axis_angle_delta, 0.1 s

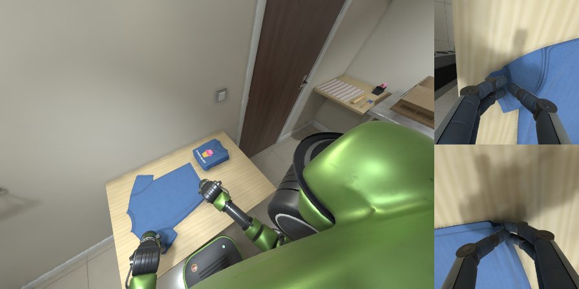R 381 -140 891, -1 0 -100, -100 4 1, 0, tips 0 -4 140, 12 6 144, -12 8 145. L 286 168 902, 0 0 -100, 100 10 0, 1, tips 0 10 145, 12 -8 147, -12 -8 147. Base. Camera 96 -38 1737, 54 -32 -78, -50 -86 0

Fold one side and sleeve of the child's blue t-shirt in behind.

right position: 0.0 0.0 0.0; thumb: 0.0 1.9 -1.2; index: 0.0 -1.7 -1.0; middle: 0.0 -1.9 -1.0
left position: -0.1 -0.1 -0.1; rotation: 0.48 0.88 -0.01 0.5; gripper: 1.1; thumb: 0.0 0.4 0.0; index: 0.0 -0.6 0.0; middle: 0.0 -0.6 0.0
base: 0.0 0.0 0.0
